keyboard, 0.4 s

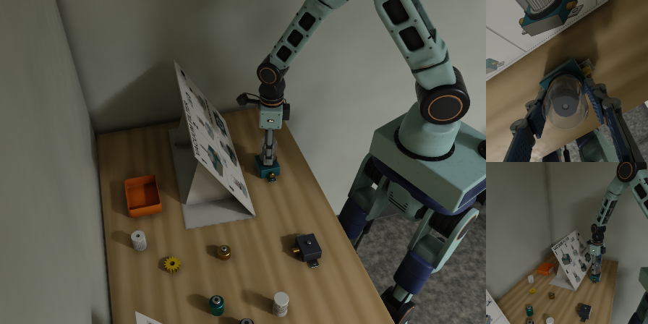R 80 925 991, 0 100 0, 6 0 100, 56. Camera 1001, 0 70 71, 100 -1 0

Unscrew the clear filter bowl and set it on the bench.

> x15
